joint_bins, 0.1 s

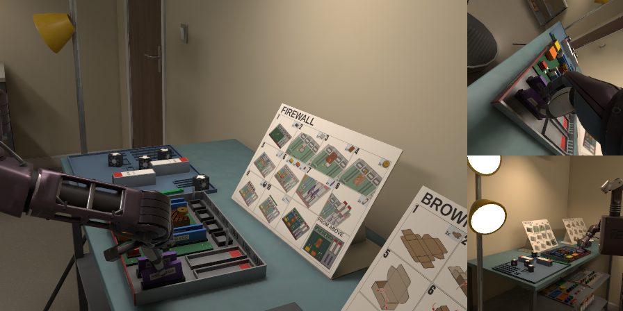R joints 87 121 -107 91 135 -63 -117, 209 -520 47, 27 -12 -95, 46 89 2, 5, tips 14 29 104, 20 47 106, 6 47 105, -9 36 47, -18 35 43. Torso joints 648. Base. Camera -285 -1088 554, 73 59 -34, 64 -77 4

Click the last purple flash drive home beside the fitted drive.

127 129 130 129 128 127 129 0 128 128 128 128 128 128 128 128 128 128 128 128 128 128 128 128 128 128 128
